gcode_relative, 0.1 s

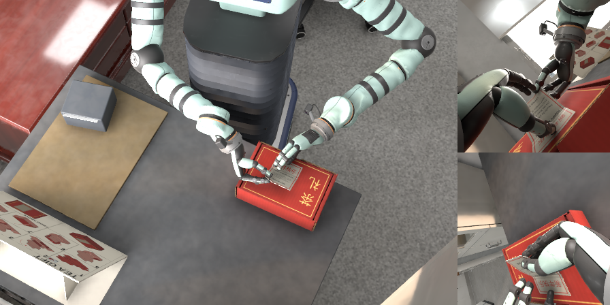R 527 194 922, 15 99 2, 50 -6 -86, 1, tips 12 30 104, 19 43 106, 4 45 106. L 471 227 911, 63 -39 -67, -57 35 -74, 62, tips 13 -3 105, 18 -78 105, 4 -79 105. Base. Camera 1148 255 2420, -40 -11 -91, -25 97 0

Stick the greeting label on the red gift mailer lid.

T1 G91 G1 X0.0 Y0.0 Z0.0 A0.0 B0.0 C0.0 S19.5
T1 M100 (thumb) 0.0 -6.7 0.0
T1 M100 (index) -0.1 7.8 -1.5
T1 M100 (middle) 0.0 5.8 0.0
T2 G91 G1 X0.0 Y0.0 Z0.0 A0.0 B0.0 C0.0 S77.7
